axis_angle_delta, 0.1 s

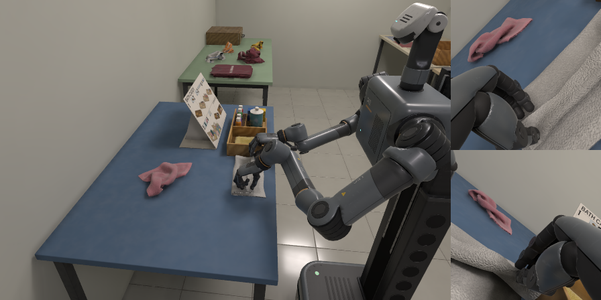R 499 -266 58, 53 4 -85, 84 4 53, 0, tips 15 39 123, 24 53 125, 6 51 125, -14 43 56. L 517 -69 27, 0 0 -100, -98 18 0, 22, tips 17 -28 124, 25 -66 125, 6 -66 125, -13 -40 67. Base. Camera 500 901 789, 9 -85 -52, -99 -11 -1

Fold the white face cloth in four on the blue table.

right position: 0.0 0.0 0.0; thumb: 0.5 2.8 -1.2; index: -0.1 -1.5 -0.7; middle: 0.0 -1.4 -0.8; ring: 0.0 -0.1 0.1
left position: -0.1 0.1 -0.1; rotation: 0.46 0.87 0.16 0.1; gripper: 1.5; thumb: 0.0 -0.5 0.0; index: -0.1 0.6 0.0; middle: 0.0 0.6 0.0; ring: 0.0 0.0 0.0
